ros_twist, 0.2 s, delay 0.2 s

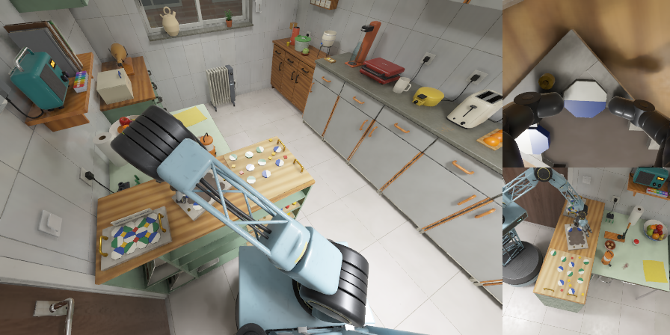R 535 546 32, 0 0 -100, 100 2 0, 50, tips 0 -38 159, 30 117 164, 0 36 161, -30 119 161. Base. Camera 15 201 908, 62 -3 -79, -4 -100 0

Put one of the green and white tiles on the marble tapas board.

twist: {linear: {x: 0.079, y: -0.102, z: 0.072}, angular: {x: 0.00, y: 0.00, z: 0.00}}
gripper: {position: 0.053}
thumb: {thumb_x: 0.000, thumb_y: 0.000, thumb_z: 0.000}
index: {index_x: 0.000, index_y: 0.008, index_z: -0.007}
middle: {middle_x: 0.000, middle_y: 0.000, middle_z: 0.000}
ring: {ring_x: 0.000, ring_y: 0.007, ring_z: -0.006}
cmd_vel: {linear: {x: 0.000, y: 0.000}, angular: {z: 0.00}}
